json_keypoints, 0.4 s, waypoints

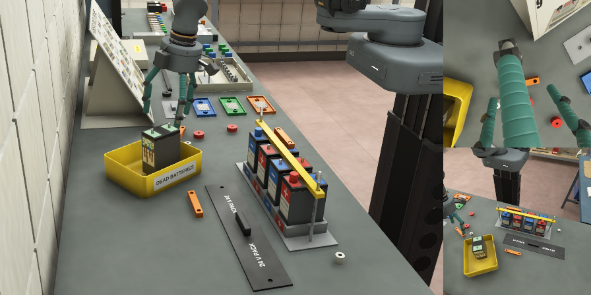R 644 -6 53, 15 -6 -99, 14 -99 8, 110. Camera 779 1178 561, -20 -87 -45, -98 21 4
{"arm": {"points": [625.7, 0.8, 171.5, 634.5, 57.7, 47.9, 653.2, -70.3, 58.4]}}

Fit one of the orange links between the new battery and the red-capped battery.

{"arm": {"points": [625.3, 1.5, 135.9, 634.7, 57.6, 11.8, 653.1, -70.4, 23.3]}}
